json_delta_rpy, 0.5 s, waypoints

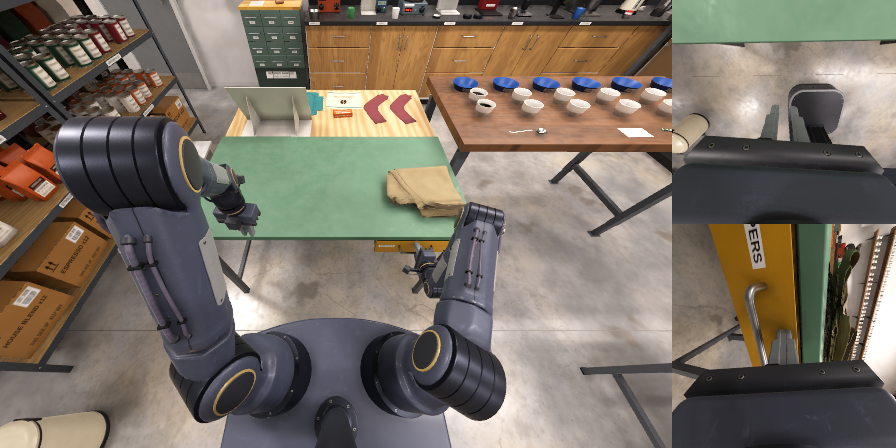R 516 -347 752, 94 2 -34, 34 -2 94, 0. L 431 278 992, 1 0 -100, -10 -99 0, 14. Base. Head 0 55. Camera 43 0 1590, 57 0 -82, 0 -100 0

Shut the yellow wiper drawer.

{"right": {"position": {"x": 16.2, "y": 0.8, "z": -1.8}, "rotation": {"roll": 0.2, "pitch": 0.3, "yaw": 0.3}}, "left": {"position": {"x": 0.3, "y": -0.3, "z": -0.1}, "rotation": {"roll": 0.0, "pitch": 0.1, "yaw": 0.0}}}
